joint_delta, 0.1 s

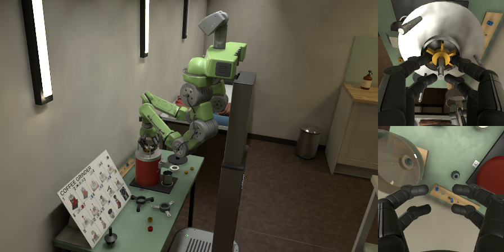R joints 0 -17 58 66 129 136 8, 473 -198 920, 0 0 -100, -50 86 0, 34, tips 19 -25 131, 18 25 131, -18 25 130, -18 -25 130. L joints -27 -21 49 88 136 141 -21, 385 -12 946, 1 -21 -98, 100 4 0, 34, tips 19 25 147, 18 -25 147, -18 -14 144, -18 14 144. Torso joints 794. Base. Camera -216 1537 1811, 21 -89 -40, -96 -26 7

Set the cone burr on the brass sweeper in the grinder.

R492504476500524465482501t500500500i500501500m500500500r500500500 L501493526495479528480502t500501500i500498500m500490502r500510502 B500500500
